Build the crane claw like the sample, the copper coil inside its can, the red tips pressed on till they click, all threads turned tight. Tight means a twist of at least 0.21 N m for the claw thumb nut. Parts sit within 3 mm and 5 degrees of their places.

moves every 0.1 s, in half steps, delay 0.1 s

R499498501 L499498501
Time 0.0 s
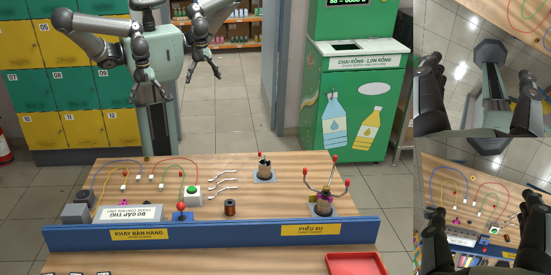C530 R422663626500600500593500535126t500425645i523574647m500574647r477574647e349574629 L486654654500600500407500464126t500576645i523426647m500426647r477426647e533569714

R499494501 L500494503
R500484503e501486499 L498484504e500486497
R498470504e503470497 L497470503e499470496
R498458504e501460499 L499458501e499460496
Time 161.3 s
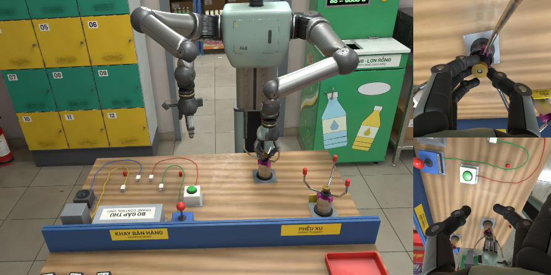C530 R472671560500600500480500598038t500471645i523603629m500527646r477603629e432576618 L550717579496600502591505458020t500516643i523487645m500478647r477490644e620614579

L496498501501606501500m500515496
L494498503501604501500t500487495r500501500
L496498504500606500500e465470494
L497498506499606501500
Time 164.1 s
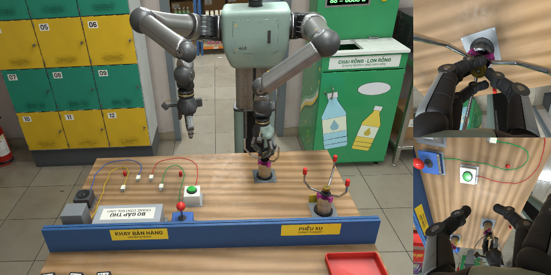C530 R472671561500600500480500598038t500471645i523603629m500527646r477603629e432576618 L548717583505600498410505543019t500513643i523498642m500476648r477506638e603597577

L514498501500538500500
L513498499500538500500
L513498499500538500500e517506498
L513498499500532500500e520516498
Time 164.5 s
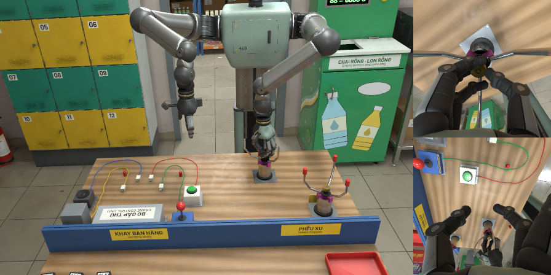C530 R472671561500600500480500598038t500471645i523603629m500527646r477603629e432576618 L549717583504600497425505566018t500513643i523497643m500476648r477506638e603597577

L513498496500522500500e513506499
L511498498500516500500
L511498498500514500500
L511500498500512500500t500467478i500504498m500537482
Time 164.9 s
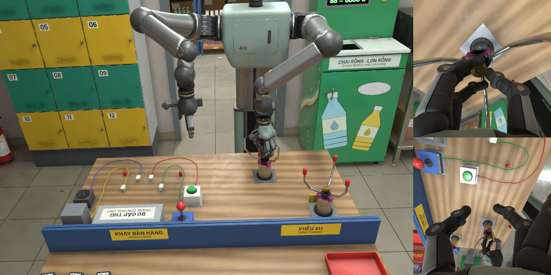C530 R472671561500600500480500598038t500471645i523603629m500527646r477603629e432576618 L549717583503600496434505575018t500512643i523495643m500477648r477506638e604597577

L511500498500512500500
L511500498500518500500
L513500496500528500500
L512500495500530500500
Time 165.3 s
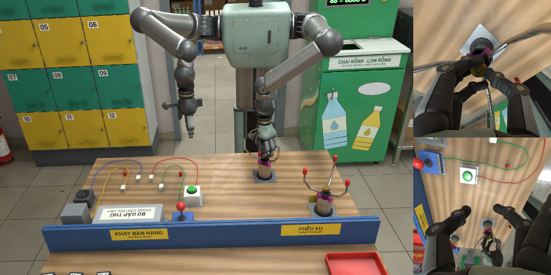C530 R472671561500600500480500598038t500471645i523603629m500527646r477603629e432576618 L550717583502600496446505584018t500512643i523494643m500477648r477506638e605596577

L510500496499522499500
L510500496499516499500
L503500500500498500500
hold
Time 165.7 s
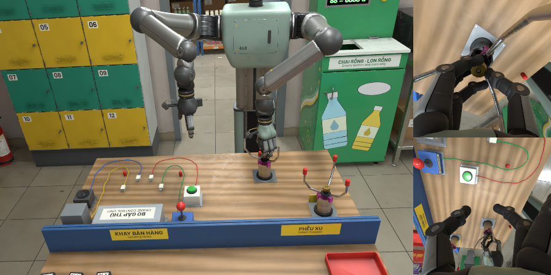C530 R472671561500600500480500598038t500471645i523603629m500527646r477603629e432576618 L550717583502600495453505588018t500512643i523494643m500476648r477506638e604596578

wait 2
Lt500468479i500506498m500538481
Rt500501500m500499500 Lt500475486i500505499m500529489
R498504507500504500500t500504500m500495500 L507498496500506500500t500491496i500502499m500511497
R495514515500508500500 L509500492500510500500t500501500i500499500m500500501
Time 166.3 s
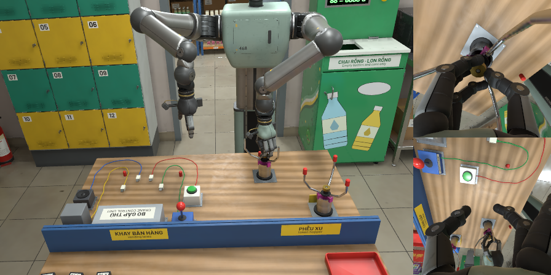C530 R472671561500600500480500598037t500472645i523603629m500527646r477603629e432576618 L550717583502600495452505588018t500512643i523494644m500476648r477506638e604596578

R488536525500512500500t500504500m500495500 L509500492500512500500m500499500r500499500
R482556533499516501500t500500501m500499500 L509500495500512500500t500499499i500498500r500498500
R476578541499518501500t500505499i500499501m500493498r500498502 L507498496500512500500t500498499m500499499
R473592547499518499500t500501500i500500499m500499500r500500501 L504498496500512500500t500500499i500495501m500497500r500496501
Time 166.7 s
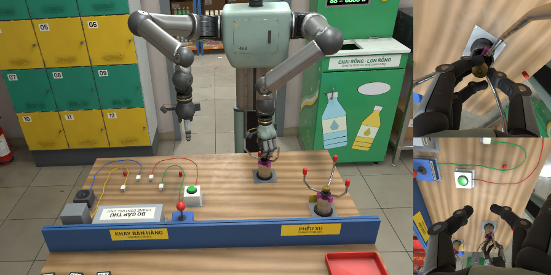C530 R468681566499600499490501600029t500475645i523603629m500522646r477603629e426583621 L550717582502600496460505592024t500517644i523494643m500475648r477505638e604595578

R472598550500516500500t500502500m500497500e472552517 L503496494500510500500t500505499i500486502m500495499r500487504
R474598551500516500500t500508498i500498501m500490497r500498502e475558520 L502494493500510500500t500510500i500479503m500493499r500477507
R475594550500516500500t500501500i500502498m500499500r500500499e476568522 L502488496t500511501m500496499r500477507
R472596550500516500500m500504501 L501478501t500510501i500491502m500500499r500482505
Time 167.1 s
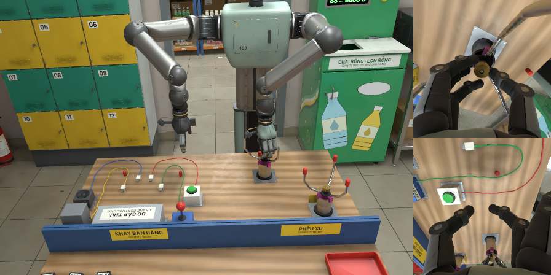C530 R462701575500600499501501600021t500478644i523599633m500517645r477602630e421593625 L550717581502600496467505594033t500522644i523482645m500471647r477493641e604594578

R474594546499516499500t500497501i500504496e483566523 L500464503t500504501i500498501
R478594544500516500500r500502498e489562518 L501452504t500500501m500503499r500495501
R485584531500512500500i500504496r500502498e500552506 L503436503t500498500m500503500r500497500
R494570520500508500500i500507494e509538492 L504428502m500503500r500498500
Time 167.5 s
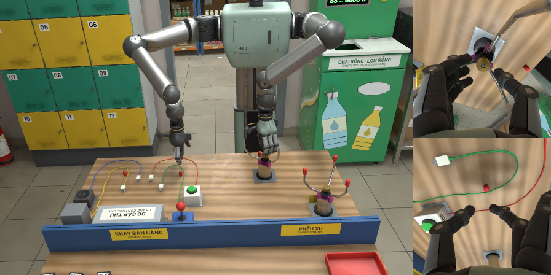C530 R456722585500600500514500599025t500478644i523598633m500520646r477598633e417607630 L550709581501600496468505594041t500529645i523474647m500471646r477476646e606588578

R500546508e509528492 L504422502
R501526501i500504496r500502498e506516495 L506418500499496499500
R503512503 L514424495495480494500m500501500
R503502503 L529438487491462490500
